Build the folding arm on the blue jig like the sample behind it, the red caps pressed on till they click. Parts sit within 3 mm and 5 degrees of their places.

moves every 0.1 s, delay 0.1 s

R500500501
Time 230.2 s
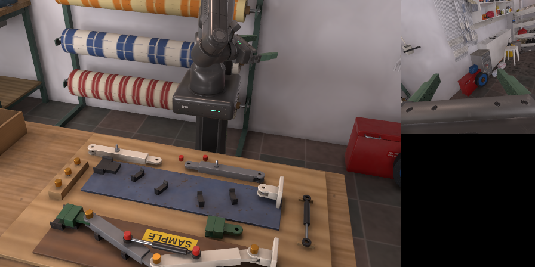C533 R564603546587507550548517414110e519522572

R502500498499502500500
R505501494498504501500
R510502486495508502500
R516504477493514502500
R520503465491520503500
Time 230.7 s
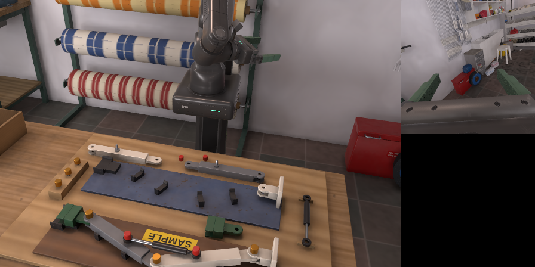C533 R568604542590511541540513409110e519522574

R521502453489526504500
R518498441488533505500
R512493432488538505500
R501488429489541505500
R489484429491544504500
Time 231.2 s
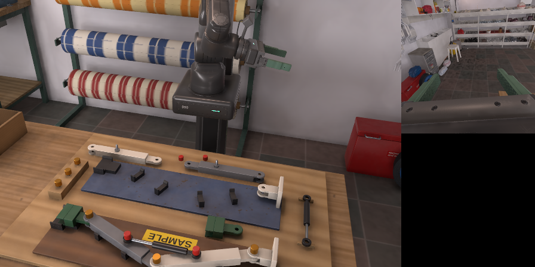C533 R577603512597521484485495401110e519520583

R475481435495545503500
R463480443498545502500
R453482455501544501500
R447485467504543500500
R443490482507543499500
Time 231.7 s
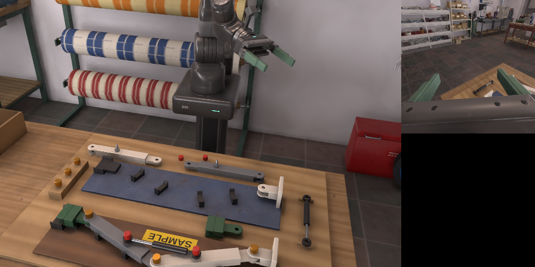C533 R561594481555523419419488442110e519518598

R441495496510542497500
R444501510512539496500
R450505520514535496500
R458508527515530495500
R466511531515526495500
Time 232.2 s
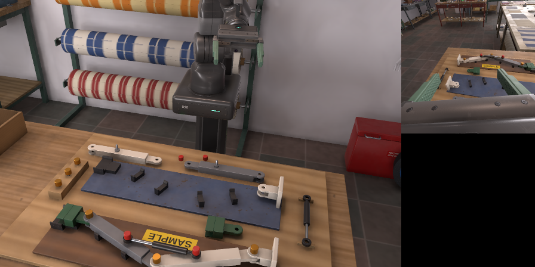C533 R533593483494541409400498506110e517518612

R475511532514521496500
R484509529512516496500
R490507522509512497500
R494505514506508498500
R496503508503504499500
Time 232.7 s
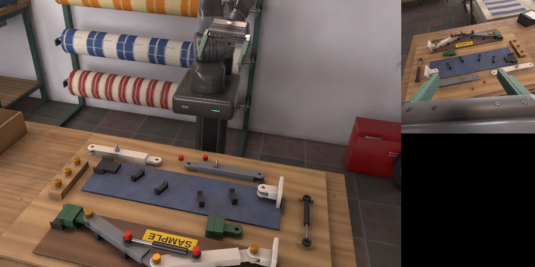C533 R522598497471560425407500537110e516519620

hold
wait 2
R500500500
hold
B502506500
B507517500
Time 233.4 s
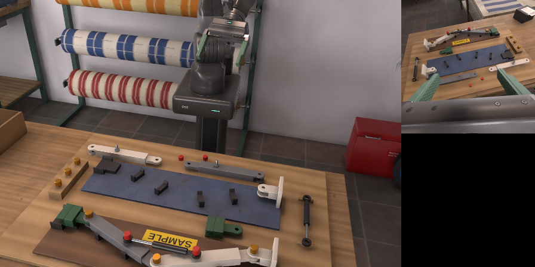C533 R522598499469561427408500539110e516519621

B512531500
B516542501
B519551501
B522556501
B523558500
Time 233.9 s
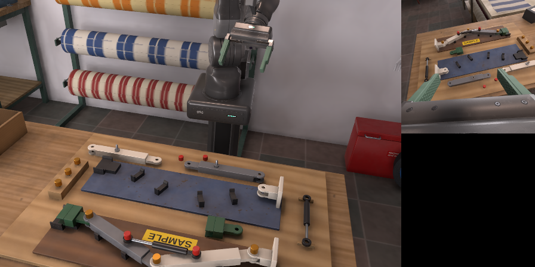C533 R540598487470561427408500538110e532519611

B522556500
B520551500
B517544501
B513534501
B508522500
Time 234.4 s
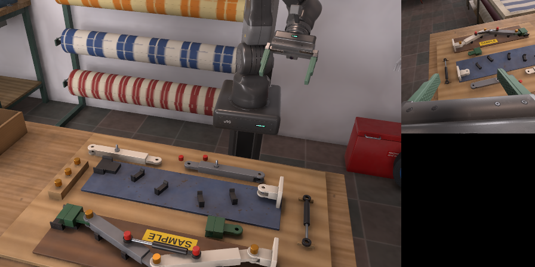C533 R566599471470561427408500538110e558519595

hold
hold
hold
hold
hold
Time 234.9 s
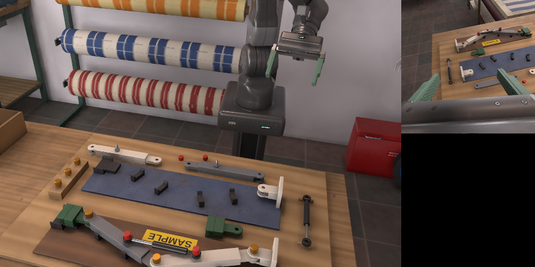C533 R568598470470561427408500538110e563519592

hold
hold
hold
R494503500
R485508501500501500460
R472516501500503500460
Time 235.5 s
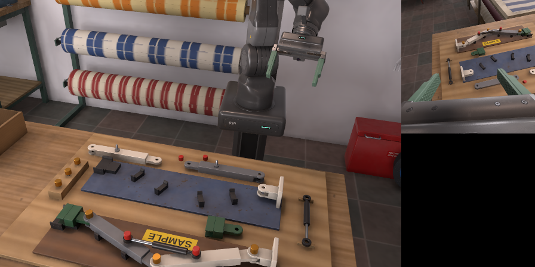C533 R568599469470561427408500538110e563519592

R460522502501506500460
R449527503501512499500
R443530504501518499460
R441532505502523499474
R440532506502527499500
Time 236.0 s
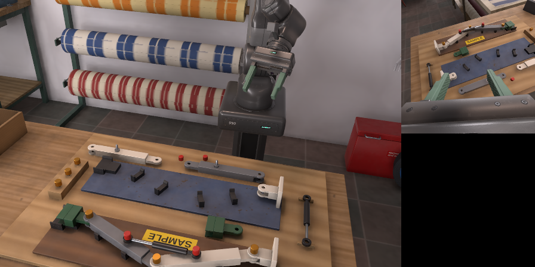C533 R546611470459563434415501553070e566518584

R440532506502529499500
R440531506502530499500
R441531507501530498500
R442531508501529498500
R443532508501529498500
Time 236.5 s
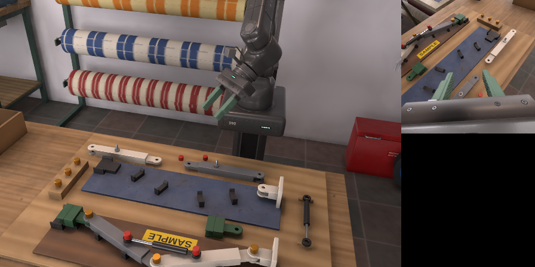C533 R514629473434567464453501588054e561519556

R443532507501529498500
R444531507501529499500
R445531508500527499500
R447530507500523499500
R449528505500517499500
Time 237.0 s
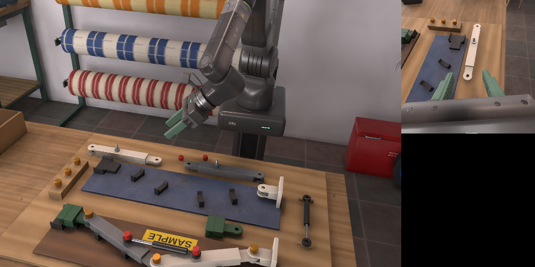C533 R483646476428570502503500600054e543530529

R457524504499511499500
R465519504499506500500
R477513502
R486508501500501500500
R494502500
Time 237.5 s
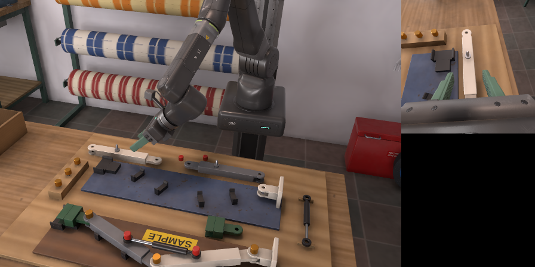C533 R461659478431571516522500598054e527541519

hold
R502499501
hold
hold
hold
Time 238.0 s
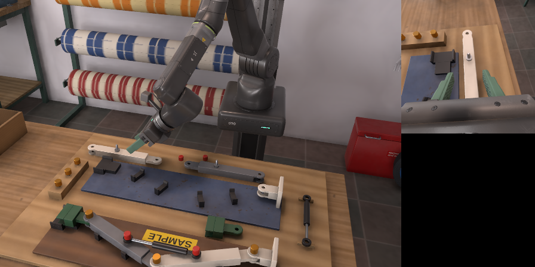C533 R460660477431571516523500597054e526542519

hold
R502498501
hold
R501499501
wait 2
R498503502
R493507504
R487514506
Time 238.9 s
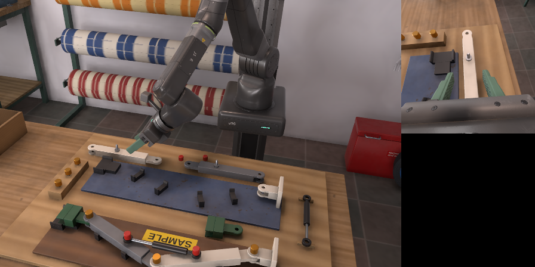C533 R459660478431571516523500597054e526542519

R483519507
R483519506
R485515505
R490510503
R494506503500500501500
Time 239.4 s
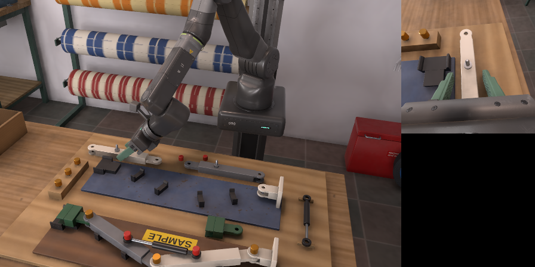C533 R450670480432571516523500597054e518548516

R498503502
hold
hold
R500500501500500500460
R500500501500500500460
R501500501500500500460
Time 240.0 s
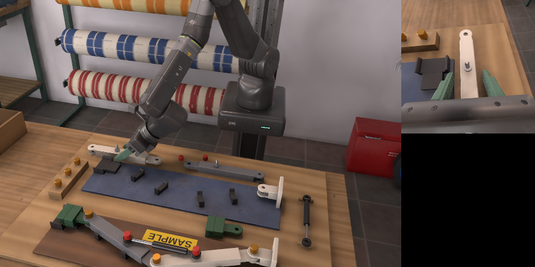C533 R449671481431570516522500597054e516550515

R501500501500500500460
R501499500500500500470
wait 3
R501492501
R502483500
R507471496500499500500
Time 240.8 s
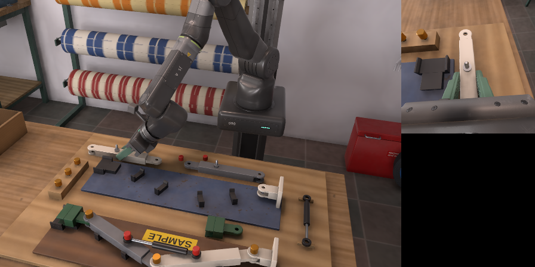C533 R449670481431571516522500597029e517549516

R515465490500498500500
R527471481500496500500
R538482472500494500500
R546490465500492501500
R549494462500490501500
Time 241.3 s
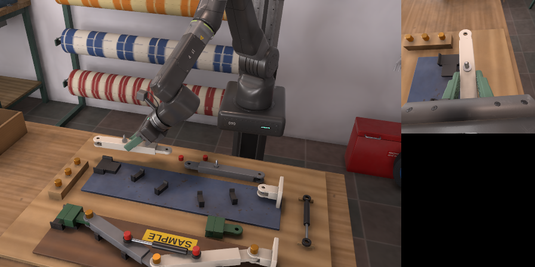C533 R460657473430571512517500599029e527541519

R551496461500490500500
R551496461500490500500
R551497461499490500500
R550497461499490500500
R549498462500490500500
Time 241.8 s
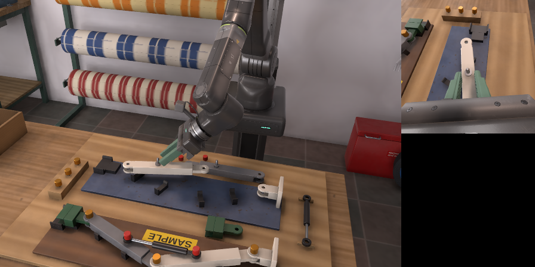C533 R487655452429570499498500600011e542541512

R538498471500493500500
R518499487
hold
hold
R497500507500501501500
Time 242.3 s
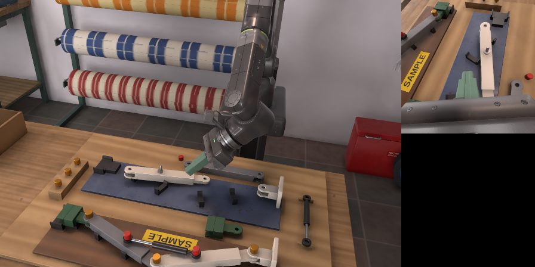C533 R502654440429570492489500599000e549542508

R493501513500502503540
R488501520500504507540
R485501524500506509540
R487501521500505507540
R491501515500503504540
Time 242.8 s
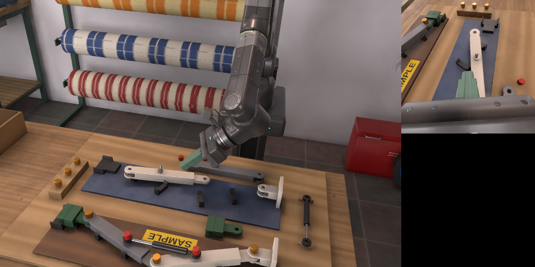C533 R497655447423564496494500600000e549542507

R496500508500502502539
R500500503500501500500
hold
R500499501
hold
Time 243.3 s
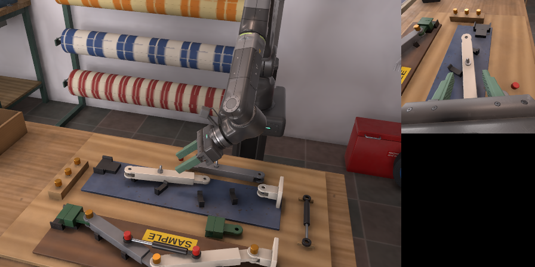C533 R495655451421561498497500600054e548543507

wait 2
R497502501
R491507501
R484513501
R479516500
R478516500
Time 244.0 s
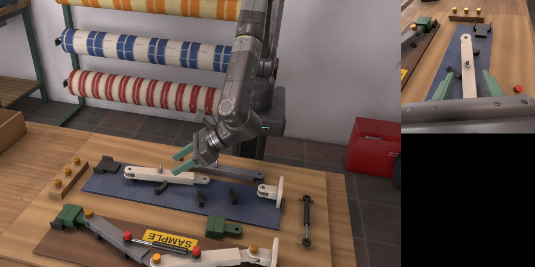C533 R491659451421562498497499600054e546545506

R482513501
R487509502
R492505501
hold
hold
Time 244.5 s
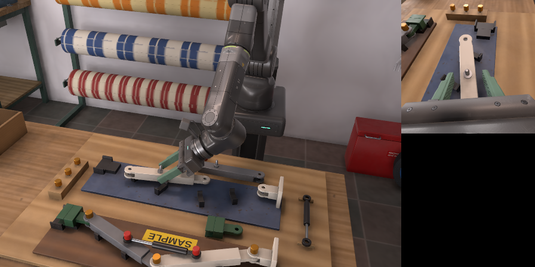C533 R482665451421562498497499600054e540549502

R501499501500499501460
R500499501500499501460
R500499500500500500460
hold
R501500501500500500460
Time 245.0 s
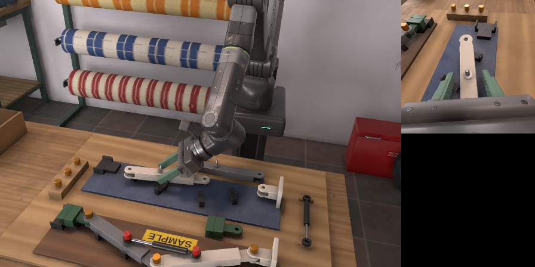C533 R482665451421561498497499600050e540550502

R501500501499500500471
hold
R501500501500500500500
hold
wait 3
R501493501
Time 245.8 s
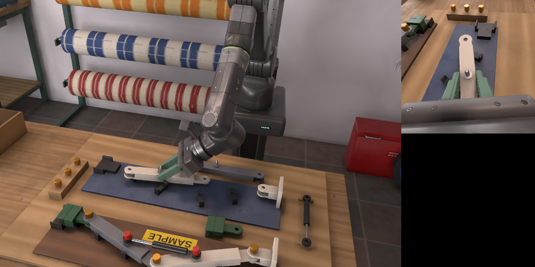C533 R482665451421561498497500600029e540550502

R501486501
R504476498500500499500
R510472494500499499500
R522477485500497497500
R533487477500496495500
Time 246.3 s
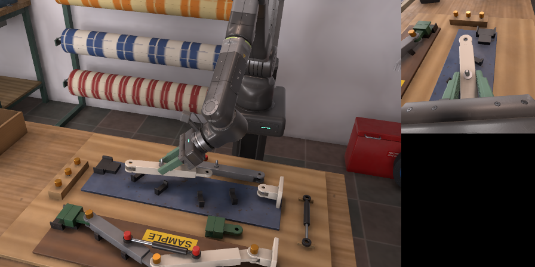C533 R484657449422562497496500600029e542545507

R540494471500495494500
R543496470500494494500
R538497474500495495500
R530497479500497497500
R520498486500498498500
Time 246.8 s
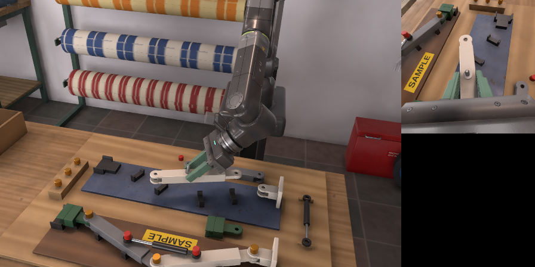C533 R504653435429569491487500599029e551544506

R513499492
R506499498
hold
hold
hold
hold
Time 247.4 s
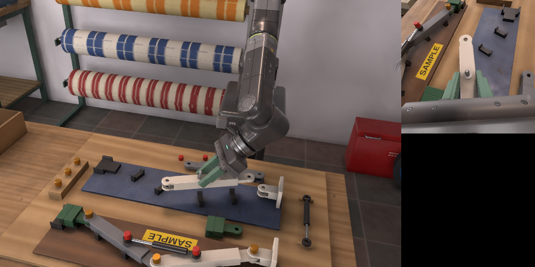C533 R510653431430571490486500599029e553545504

hold
R499499501
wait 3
R502504501
R503511501
R504520501
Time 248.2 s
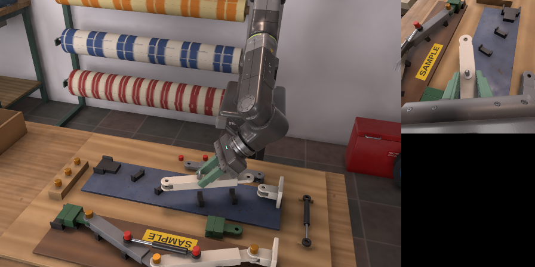C533 R510654431430571490486500599029e553545503

R505524502499500500500
R506521502
R507513502
R510506502
R513501503
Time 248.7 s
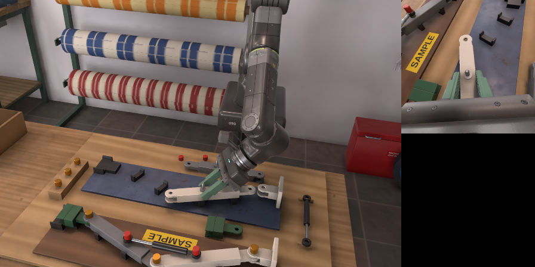C533 R513665431430571490486500599029e554550498

R515499503
R515499503
R513499503
R510499502
R506499502
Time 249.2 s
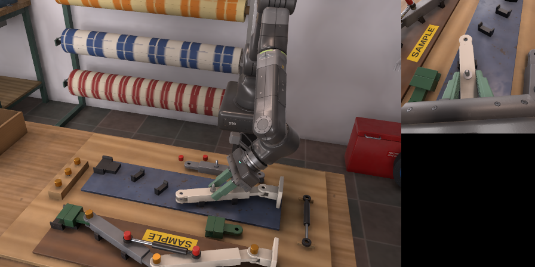C533 R520665433430570489486501599029e558550498

hold
hold
R500499501500500500512
hold
hold
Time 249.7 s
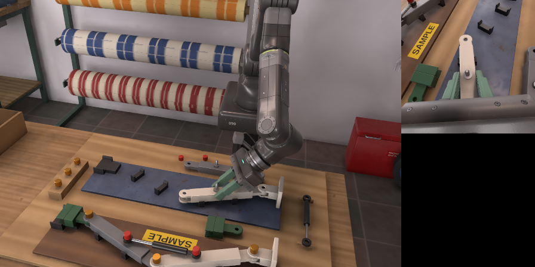C533 R521665433430570490486500599031e559550498

hold
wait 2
R502493501
R504485502500500500494
R505475503
R502469504500501500500
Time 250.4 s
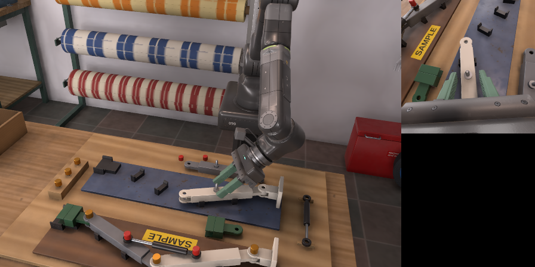C533 R522661433430570490486500599041e559548499

R490474507
R474484509500502500500
R458491512500505500500
R447494515500507501500
R442496518500508501500
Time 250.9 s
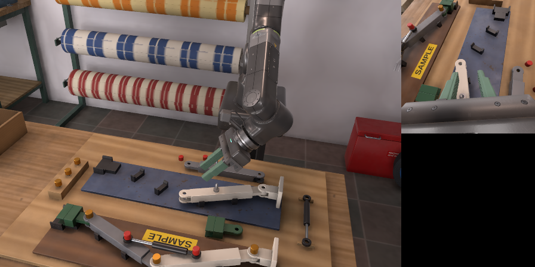C533 R510651437429571494491500600035e555542507

R441497520500510501500
R441498520500511501500
R441498519500510501500
R441499519500510501500
R441499520500510502500
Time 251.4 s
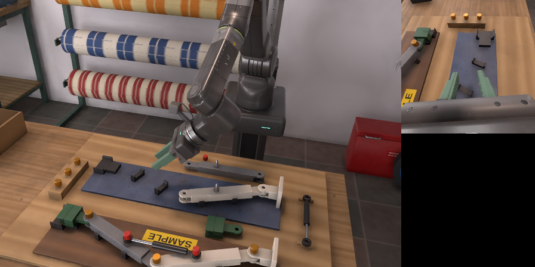C533 R477650446429570507509500600035e539544509

R441501520500510502500
R442502520500510501500
R444504519500509501500
R446504518500507501500
R454504515500504501500
